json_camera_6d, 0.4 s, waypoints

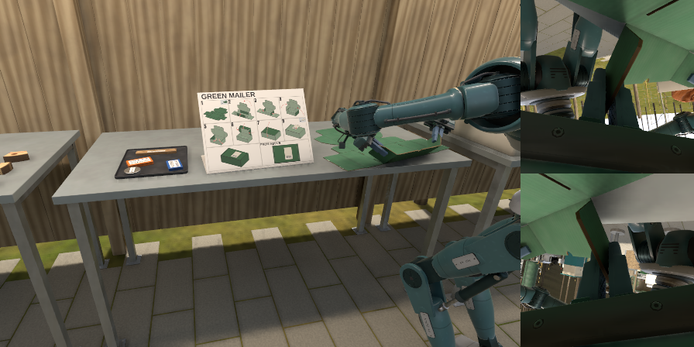R 738 -139 1302, -38 82 -42, 92 40 -3, 5. L 468 -83 1176, 80 59 10, 40 -65 65, 6. Base. Camera 475, 1 -91 -42
{"right": {"position": [0.738, -0.139, 1.302], "rotation": [-0.143, 0.398, 0.906, 0.915, 0.402, -0.032], "gripper": 0.005}, "left": {"position": [0.468, -0.083, 1.176], "rotation": [-0.448, 0.478, 0.755, 0.402, -0.647, 0.648], "gripper": 0.006}, "base": [0.000, 0.000, 0.000]}

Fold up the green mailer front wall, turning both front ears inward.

{"right": {"position": [0.743, -0.136, 1.317], "rotation": [0.217, 0.494, 0.842, 0.812, 0.387, -0.436], "gripper": 0.006}, "left": {"position": [0.456, -0.075, 1.182], "rotation": [-0.583, 0.667, 0.464, 0.040, -0.547, 0.836], "gripper": 0.006}, "base": [0.000, 0.000, 0.000]}
